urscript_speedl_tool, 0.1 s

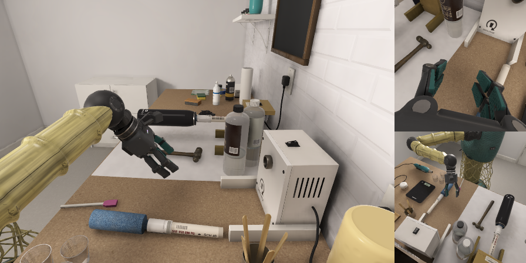R -92 350 543, 52 80 30, 25 20 -95, 68. Camera 504, 0 43 90, 100 1 0

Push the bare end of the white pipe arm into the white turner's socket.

speedl(in_tool([-0.006, 0.229, 0.056, -0.57, -0.13, 0.32]), a=5)
rq_move(101)
